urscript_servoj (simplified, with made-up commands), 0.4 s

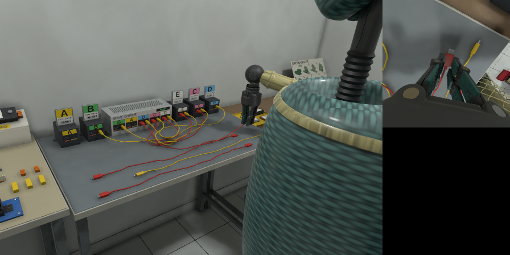R joints 113 116 76 118 -96 -102 116, 367 -722 68, 0 0 -100, -92 39 0, 16. Torso joints 567. Base. Camera 113 577 598, 36 -84 -41, -91 -42 6
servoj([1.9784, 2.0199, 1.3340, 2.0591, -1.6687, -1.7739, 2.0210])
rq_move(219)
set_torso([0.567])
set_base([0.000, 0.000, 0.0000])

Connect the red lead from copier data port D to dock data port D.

servoj([1.9728, 1.9473, 1.3327, 1.9698, -1.6594, -1.7531, 1.6986])
rq_move(255)
